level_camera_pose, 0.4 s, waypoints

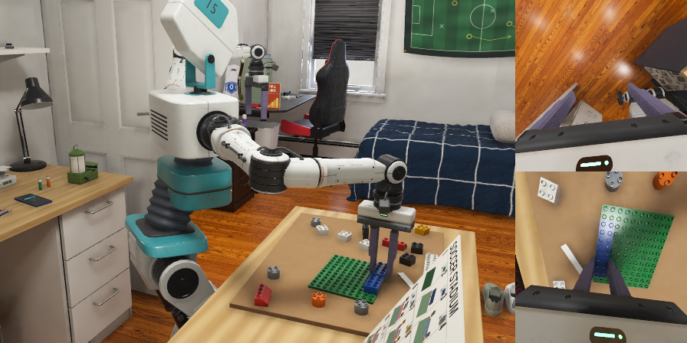R 317 568 1104, 0 100 0, -88 0 47, 30. L -2 343 2071, 0 100 0, 47 0 -88, 128. Base. Camera 610, 0 28 96, 100 -1 0
R579642526500600500412500547030 L499586768500600500547500412128 B500500500

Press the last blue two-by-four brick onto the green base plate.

R579643526500600500412500547000
